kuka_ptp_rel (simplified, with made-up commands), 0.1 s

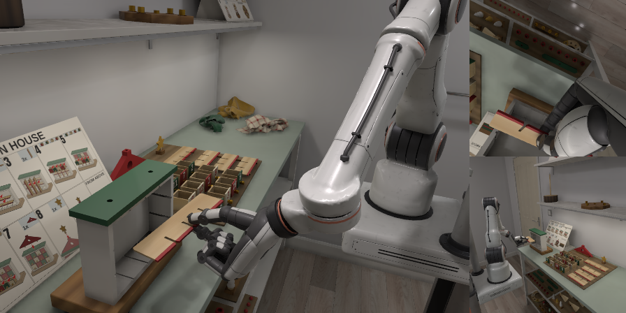R joints -69 24 114 -84 62 -66, 472 390 1024, 98 -19 -7, -6 6 -100, 0, tips 21 53 176, 24 72 178, 9 64 89, -15 61 79, -31 60 72. Torso joints 568. Base. Camera 232 948 1427, 27 -88 -38, -94 -32 7

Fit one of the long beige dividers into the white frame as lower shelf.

PTP_REL {A1 1.07, A2 1.09, A3 1.05, A4 -2.69, A5 -3.29, A6 3.18}
